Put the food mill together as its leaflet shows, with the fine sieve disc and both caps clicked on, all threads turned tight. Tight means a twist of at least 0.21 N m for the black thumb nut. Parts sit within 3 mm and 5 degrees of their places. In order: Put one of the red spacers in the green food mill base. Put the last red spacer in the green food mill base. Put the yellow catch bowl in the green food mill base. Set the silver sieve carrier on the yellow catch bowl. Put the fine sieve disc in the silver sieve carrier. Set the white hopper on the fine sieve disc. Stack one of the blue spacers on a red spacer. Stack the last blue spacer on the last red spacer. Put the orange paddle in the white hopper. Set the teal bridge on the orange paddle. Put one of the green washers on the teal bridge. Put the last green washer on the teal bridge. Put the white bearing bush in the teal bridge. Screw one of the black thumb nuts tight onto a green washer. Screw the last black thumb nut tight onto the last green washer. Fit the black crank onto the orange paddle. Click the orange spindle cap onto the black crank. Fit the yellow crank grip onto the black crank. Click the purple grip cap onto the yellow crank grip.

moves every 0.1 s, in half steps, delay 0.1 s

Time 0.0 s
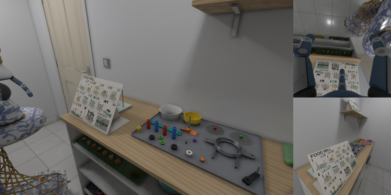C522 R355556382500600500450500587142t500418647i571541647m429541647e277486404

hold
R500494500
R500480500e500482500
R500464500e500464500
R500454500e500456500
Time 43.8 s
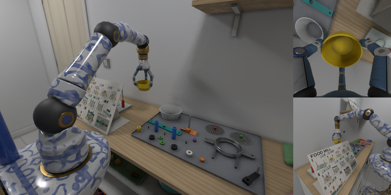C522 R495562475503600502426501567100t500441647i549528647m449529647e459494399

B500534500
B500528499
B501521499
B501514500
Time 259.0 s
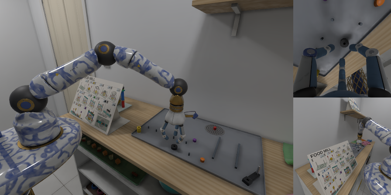C522 R533605386500600500452500412044t500470646i526515646m474515647e459511399

R504500495500502500500
R501498498
hold
R500500500
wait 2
R500510500
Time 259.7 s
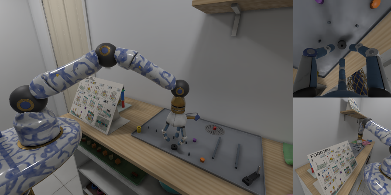C522 R534606385500600500451500413044t500470646i526515646m474515647e460512398

R500522500
R502536501
R501546503t500502500i499499500m502499500
R501540503t500503500i496498499m505497499
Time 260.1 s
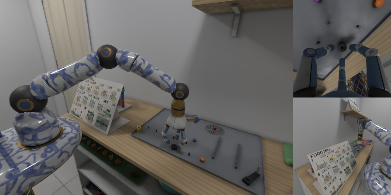C522 R534610385500600500451500413044t500470646i526515646m474515647e461515398

R500528500t500501500i499500500m501499500
Rt500503499i495498499m505497498
R500504500t500500501i501501500m499501500
R500500500t500500501
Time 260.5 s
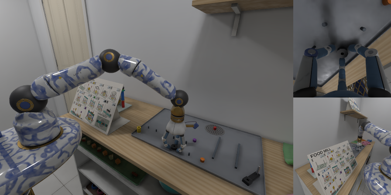C522 R534617385500600500451500413039t500472646i523514646m477513646e463518398

Rt500504501i497498501m502499501
Rt500506500i495497501
Rt500506499i497498500
Rt500506500i495497500m504497500
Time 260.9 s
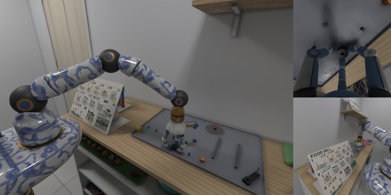C522 R534617385500600500451500413034t500476647i521513647m478513647e463518398

Rt500504500m504497500
Rt500502499i496498498m504498498
Rt500507496i490494495m510494495
Rt500512494i485491492m515491492
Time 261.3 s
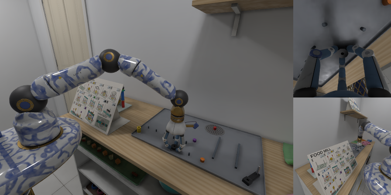C522 R534617385500600500451500413028t500479647i519511647m480512647e463518398

Rt500512494i485491492m515491492
Rm515491492
Ri485492492
hold
